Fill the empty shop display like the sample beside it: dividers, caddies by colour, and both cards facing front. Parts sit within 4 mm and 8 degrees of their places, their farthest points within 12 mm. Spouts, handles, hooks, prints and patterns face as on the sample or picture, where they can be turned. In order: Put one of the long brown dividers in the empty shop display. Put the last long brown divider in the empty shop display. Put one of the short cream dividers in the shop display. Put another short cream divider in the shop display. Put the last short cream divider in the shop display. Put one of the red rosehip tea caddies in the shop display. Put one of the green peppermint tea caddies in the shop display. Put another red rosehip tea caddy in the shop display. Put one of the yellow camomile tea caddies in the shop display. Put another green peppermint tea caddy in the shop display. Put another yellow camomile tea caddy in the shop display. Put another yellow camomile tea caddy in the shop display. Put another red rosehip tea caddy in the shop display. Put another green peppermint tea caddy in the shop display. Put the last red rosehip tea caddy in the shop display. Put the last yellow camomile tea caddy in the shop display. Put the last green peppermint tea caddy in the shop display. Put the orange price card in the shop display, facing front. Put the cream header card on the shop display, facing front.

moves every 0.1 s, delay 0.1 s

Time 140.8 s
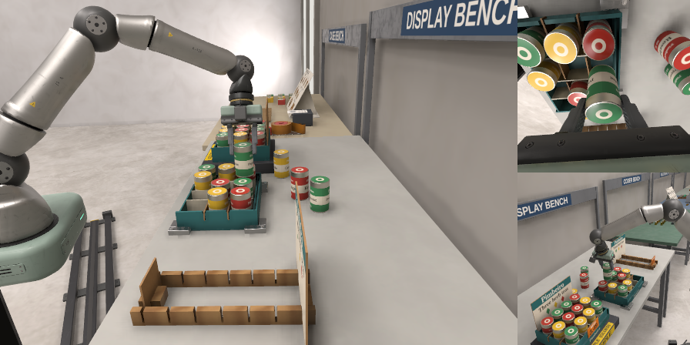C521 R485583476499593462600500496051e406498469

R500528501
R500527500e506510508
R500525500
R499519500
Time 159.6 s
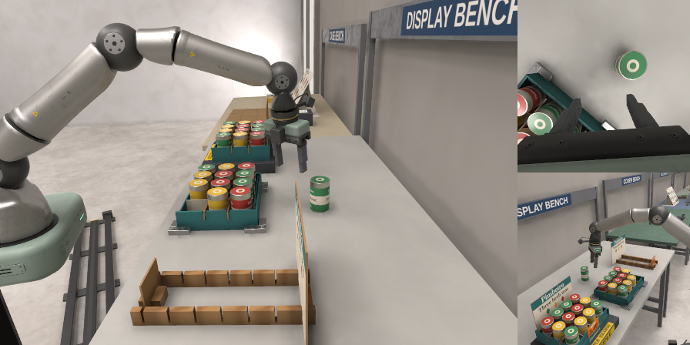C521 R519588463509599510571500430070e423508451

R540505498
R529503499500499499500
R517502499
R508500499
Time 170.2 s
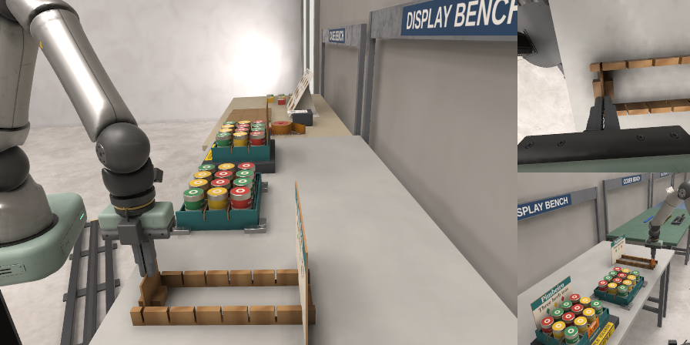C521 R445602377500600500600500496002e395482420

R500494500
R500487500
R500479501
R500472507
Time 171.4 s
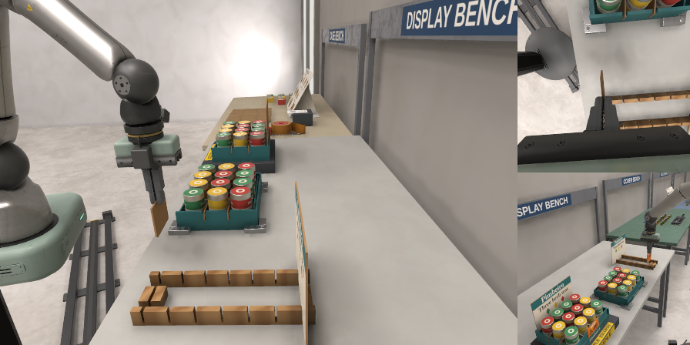C521 R445580408500600502600500496002e372473430

R501490554
R501490554502500500500
R501491554
R502491553502500500500
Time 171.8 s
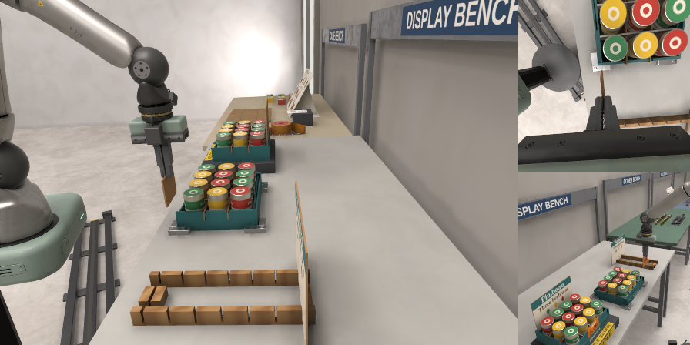C521 R444576432500600504600500495002e366472432

R502492553
R502497552502500500500
R501504549
R501516541
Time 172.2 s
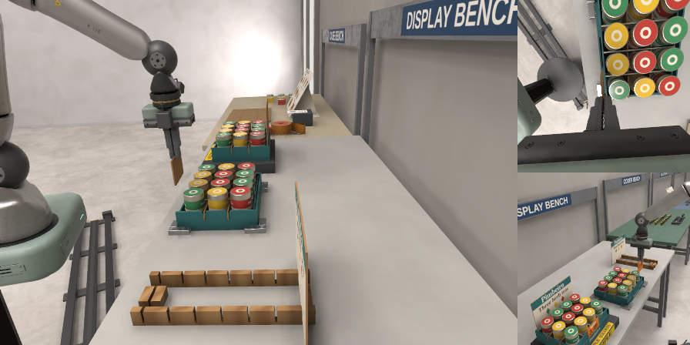C521 R444574456500600506600500495002e366472435

R501527534501500500500
R501534525
R501534517
R500526510501500499500
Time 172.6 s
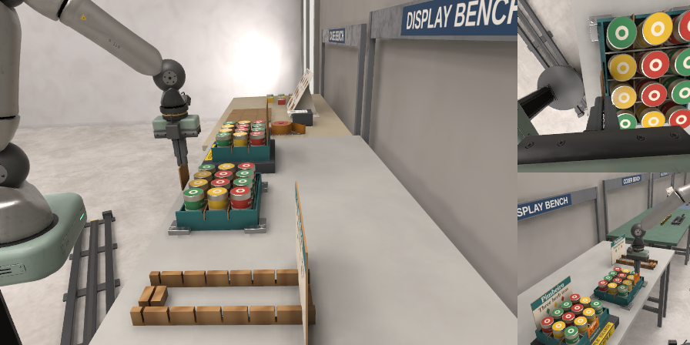C521 R444586469500600506600500495002e374474441

R500516506
R499507503
R500502501
hold
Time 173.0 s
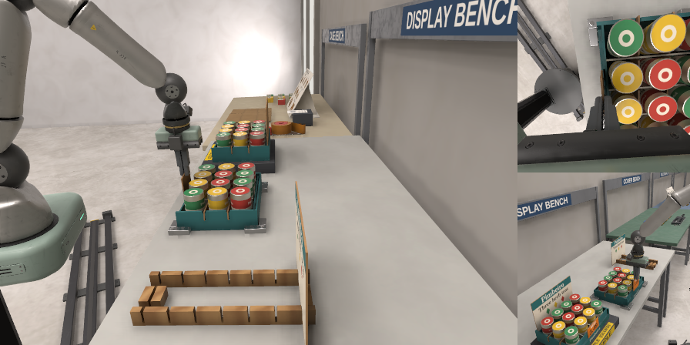C521 R444592472501600507600500495002e378476444

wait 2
R501502499
R502504499e503502505
R502505499
R502505500
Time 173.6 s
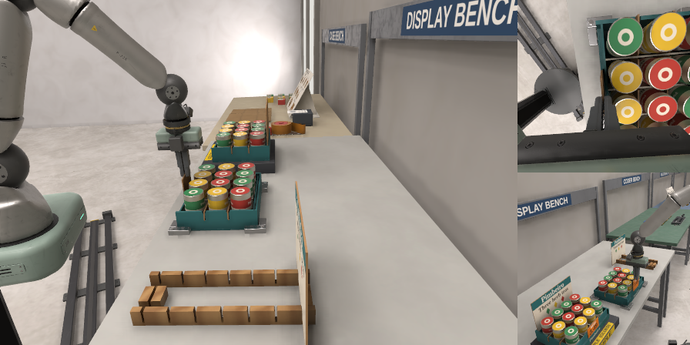C521 R445593471501600507600500495002e379476445

R503505499
R502505500
R501506500
R500505499
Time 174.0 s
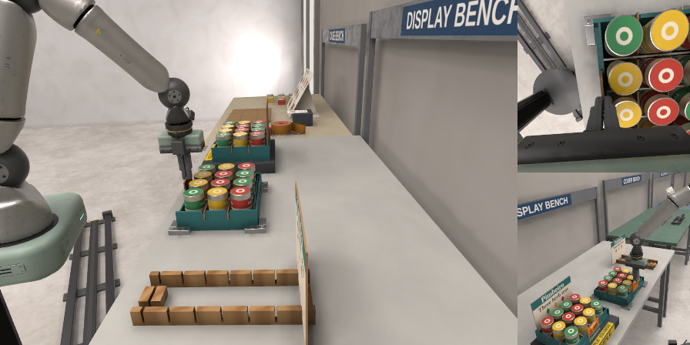C521 R445595471500600507600500495002e381477446

R500502497
R500502498499500500500
R500504500498500501500
R500505501498500500500
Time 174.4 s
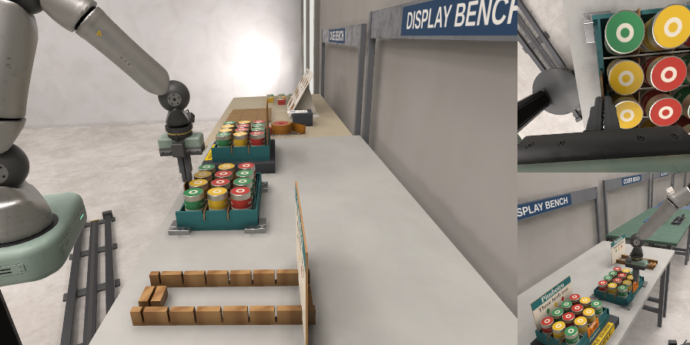C521 R445597471500600507600500495002e382477446

R500505501498500500500
R500505502497500500500
R500506502497500500500
R500505501498500500500
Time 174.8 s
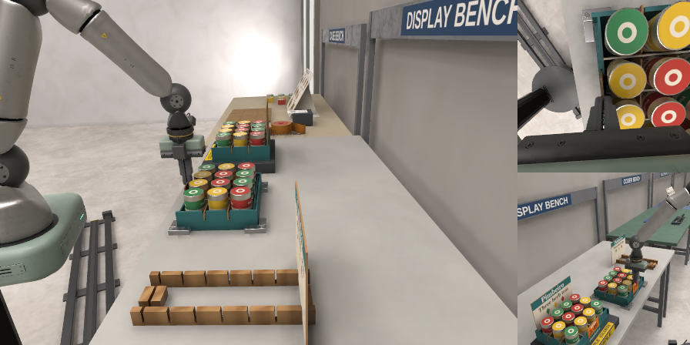C521 R445599471500600503600500495002e383478448

R500506501
R500506501499500500500
R499505501
R499504500
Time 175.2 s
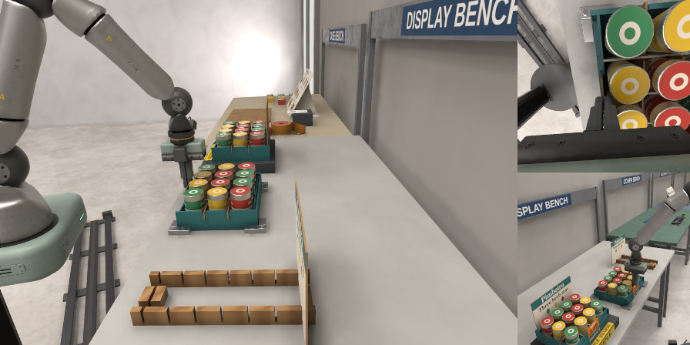C521 R445602472500600501600500495002e385479450

R500502500
hold
hold
R500500500500500500510
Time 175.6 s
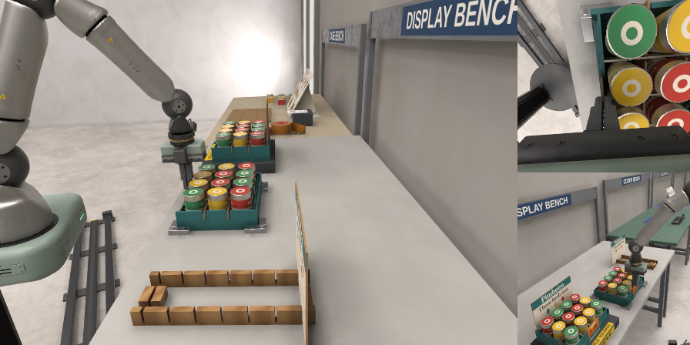C521 R445603472500600500600500495002e385479450

hold
hold
R500497500
R500493500
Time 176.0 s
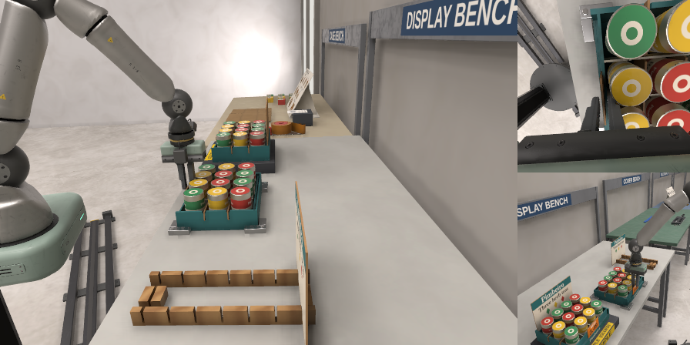C521 R445603472500600500600500495012e385479450

R500484500
R500473500
R503465496499500500500
R507462491
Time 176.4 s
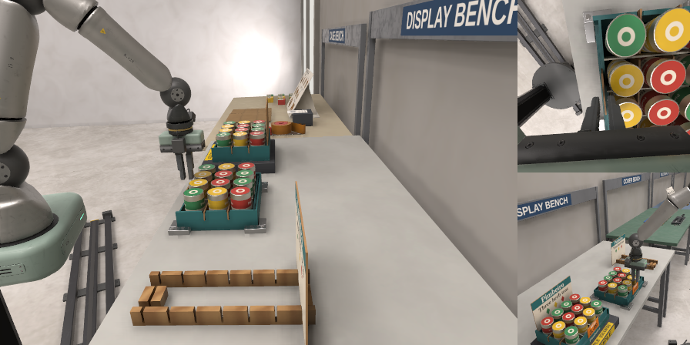C521 R445593472500600500600500495012e381477448

R513467482497500501500
R520475472496500501510
R527483465495500501500
R530488460494500501500
